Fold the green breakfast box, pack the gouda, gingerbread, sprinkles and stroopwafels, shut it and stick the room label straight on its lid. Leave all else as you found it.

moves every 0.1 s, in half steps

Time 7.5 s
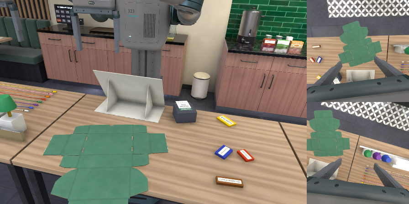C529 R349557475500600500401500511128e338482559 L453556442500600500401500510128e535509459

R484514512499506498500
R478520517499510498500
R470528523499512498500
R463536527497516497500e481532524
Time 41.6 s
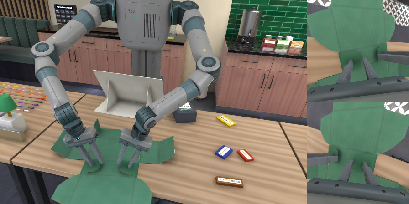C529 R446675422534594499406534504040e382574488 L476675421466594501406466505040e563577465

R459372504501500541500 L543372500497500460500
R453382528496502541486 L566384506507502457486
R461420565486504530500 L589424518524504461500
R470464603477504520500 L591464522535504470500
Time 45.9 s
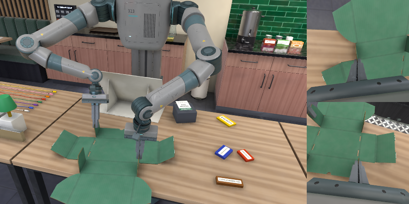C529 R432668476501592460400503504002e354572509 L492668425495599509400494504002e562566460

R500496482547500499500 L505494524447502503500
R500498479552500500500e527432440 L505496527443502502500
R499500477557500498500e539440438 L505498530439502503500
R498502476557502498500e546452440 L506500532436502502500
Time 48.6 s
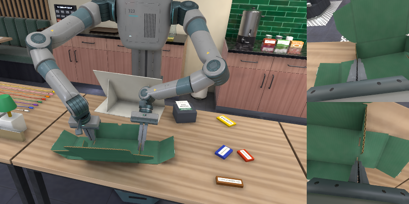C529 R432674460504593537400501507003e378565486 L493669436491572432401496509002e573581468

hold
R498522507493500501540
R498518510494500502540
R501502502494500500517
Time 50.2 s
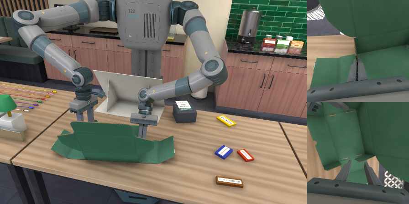C529 R431654445498599490468490406050e368543487 L493675441492579440401498510003e571581468

R501502462488414508500e508490493
Re505494496
R500498494
L503512503
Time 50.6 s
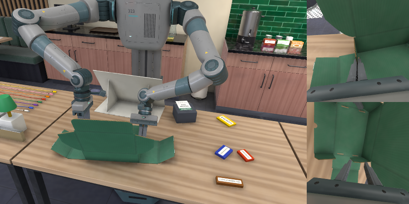C529 R430654441499599486497486401050e369542487 L493675441493580441401499510003e571581468

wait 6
R500500500
L503510503504500499506
hold
hold
hold
hold
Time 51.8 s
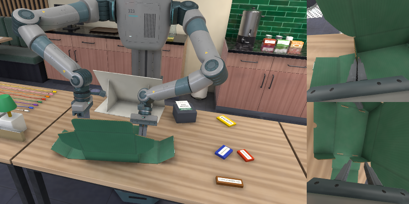C529 R430654441499599486496486401050e369542487 L493676441493580441401499510002e571581468

R500516506 L503510503504500499490
R499532511
R498536513
R499526511
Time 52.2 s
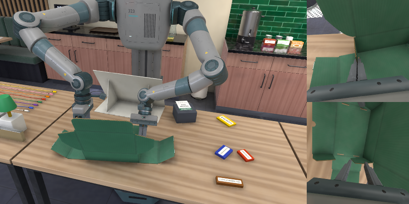C529 R430659442499599486497486401050e369545487 L493676441493580441401499510002e571581468

R499514508
R502508511 L503510503509500498511
R501506520 L504508502524494495500
R502510530 L503504500543488492500
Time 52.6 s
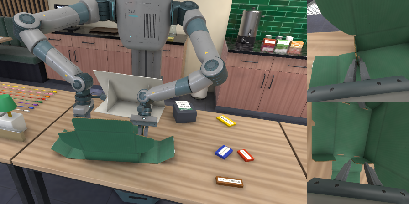C529 R430660443499599485496485401050e369546487 L493677441495584446400500508013e571581468

R501514541 L497502503564488492500e486458478
R502518546 L491510513574494494500e488482489
R500520537 L489516515560498499500e493512504
R501518526 L491516511535500501500e498528513
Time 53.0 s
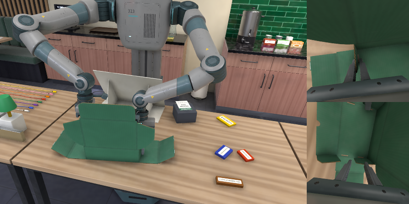C529 R430662449499599484496484401050e367547489 L492679442500598479400501504013e569577465

L497514508
L501510504503500500487
L501504502500500500500
hold
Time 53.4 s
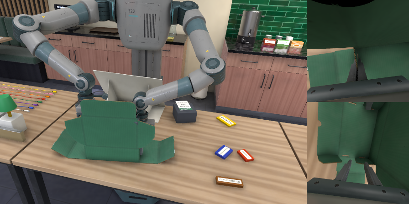C529 R430662450499599485496485401050e367548489 L492680443500598482400500504002e569580467

hold
R501500504503500500540
R502472517503500500540 L501506502
R502442536502500499540e479460510 L501508502
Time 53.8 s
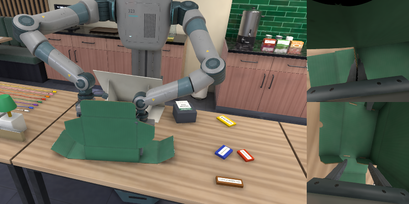C529 R431661451499599486496485401090e367548489 L492680442499598482400500504002e569580467

R504430568500500500511
R504444602
R506466627 L503514503
R506480629 L503518503
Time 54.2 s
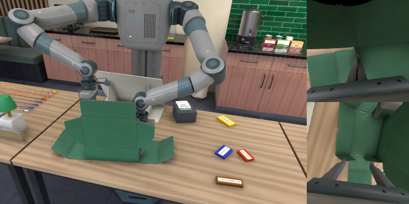C529 R431652467499599485496485401094e361543493 L492680442499598482400500504002e569580467

R506488598
hold
hold
hold
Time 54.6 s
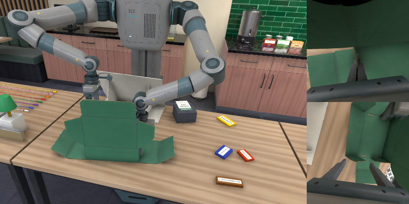C529 R431651476499599485496485401094e358545496 L492680442499598482400500504002e569580467

R501500502
R501498502502500499500
hold
hold
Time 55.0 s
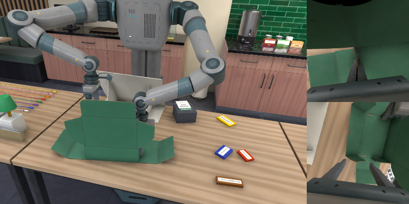C529 R432651477499599486496486401094e358545496 L492680442499598482400500504002e569580467

hold
R499534490e512516492
R499562480
R497558466
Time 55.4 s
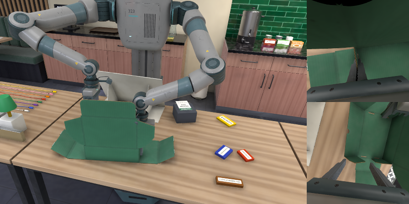C529 R431657475499599486496486401094e359546495 L492680442499598482400500504002e569580467

R498528454
R498500449
R499488450
R497492447
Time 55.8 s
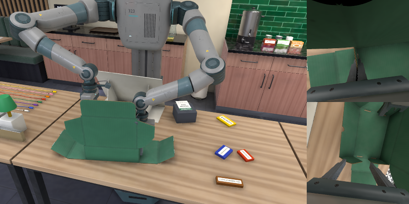C529 R431657468500599487496487401095e361547493 L492680442499598482400500504002e569580467

R498496446
R497502444
R497506447496500501485
R496512453e515498487
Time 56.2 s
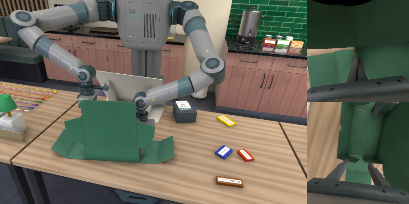C529 R431657459500599487496487401080e363545492 L492680442499598482400500504002e569580467

R497516460500500500500e519504486
R498520464506500500500e524504482
R498526467511500501500
R499530474516500500500
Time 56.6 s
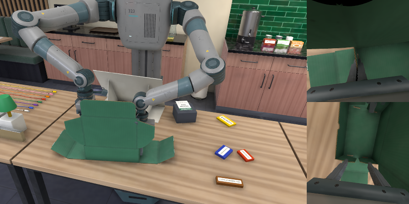C529 R430659453500600492496492400079e366544489 L492680442499598482400500504002e569580467

R500532484516500500500
R500526494513500500500
hold
R500516506
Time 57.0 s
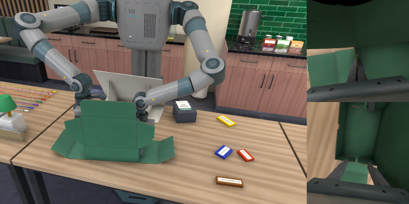C529 R430661451500600500496500400079e370545486 L492680442499598482400500504002e569580467

hold
hold
L501506502
L501494502502500499522
L501490502
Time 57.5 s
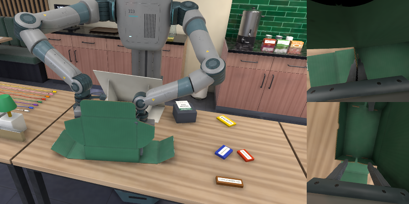C529 R430661451500600500496500400079e370546486 L492680442500598482400500504018e569580467

L501490504497500500500
L501490520480502501500
R499514511498500501495 L502494533464502502500
R499514508 L500498534467500502500
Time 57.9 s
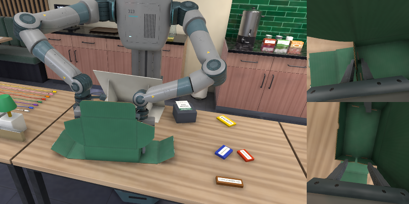C529 R430661451500600499496499400074e370545487 L492679445499596472400501505024e571581468

R500514506
L498502507
L498504501497500500500
hold
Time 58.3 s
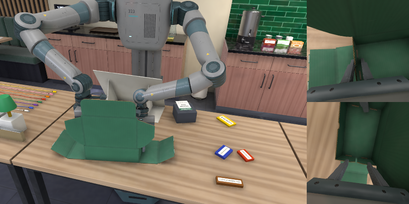C529 R430661450500600499497499400074e370546486 L492679447499594466400500504024e571584469

L500502500499500498476
L501500502500500500500e495494497
hold
hold
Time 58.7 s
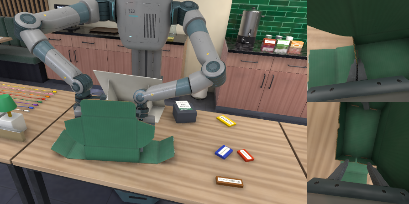C529 R430661450500600498497498400074e370546487 L492679447499594465400500504003e571583469

hold
R498500507
R496484511502504499460
R483464526503526495460
R463448537504550489460e437476546
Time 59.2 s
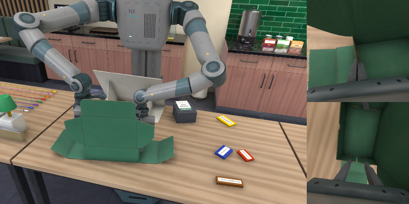C529 R430660451500600499493499400038e368545488 L492679447499594465400500504003e571583469

R434456533504576483475e413482570
R411478519506590479500e406496584
R395498504507598478500e410508588
R390504495507600478500
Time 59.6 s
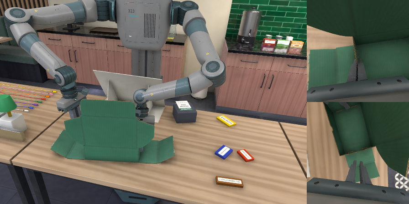C529 R417655455510599499449505414013e353543500 L492679447499594466400500504002e571583469

R390506489507602478500
R390508489507600478500 L503500500
R395518488506596479500 L503504500
R398530485506590482500e464524560 L501508502
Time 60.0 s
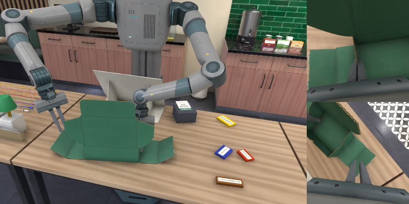C529 R399656453522597495412517455013e341546515 L492679447499594465400500504002e571583469

R406546480504584483500e478528542 L503512503
R417554477505574485500 L503514503
R443544483502550490500 L504516502
R470524489500528494500
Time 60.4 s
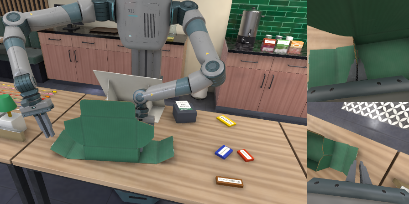C529 R384664450527596487404526496013e338550522 L492680447499594466400500504003e571583469

hold
R500500500
hold
hold
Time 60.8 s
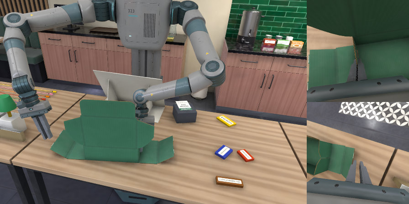C529 R383665449527595485404527500013e338551522 L492680446499594465400500504003e571583469

hold
hold
R503498500
R504498499
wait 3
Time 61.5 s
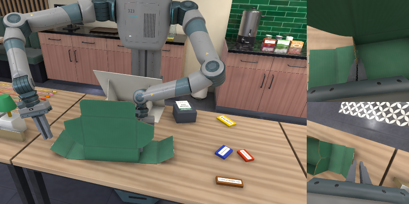C529 R383665449527595485404527500013e338551522 L492680446499594465400500504003e571583469

R513538500499498490487
R526572499500496479500
R540576500504496470500
R548546498505496469500
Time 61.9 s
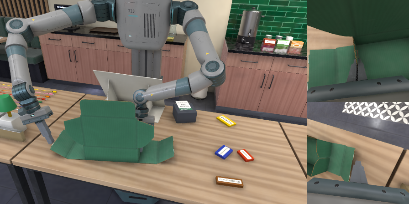C529 R386674449535593487407536499000e340559521 L492680446499594465400500504003e571583469

R558520497505496475500
R564512498503498485500
R567512498e522518476
R564514498e520508475
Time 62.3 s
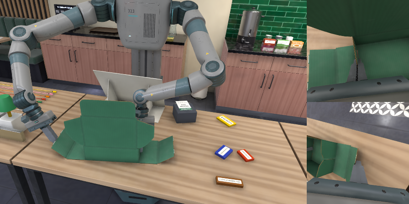C529 R395677448546588489411546498000e344565519 L492680446499594465400500504003e571583469

R554506498499500498500e516504478
R550504499497500500500e513504481
R540496500494500500500e503496492
R527482495491500502500
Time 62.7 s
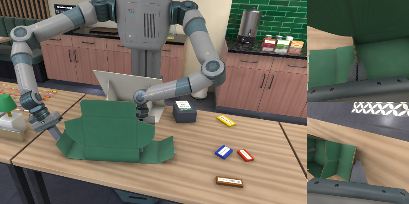C529 R403678448547588488412547498000e345565517 L492680446499594465400500504003e571583469

R518452493486500502500
R522440492483500502515
R531434489480500501500
R538436489479500500521
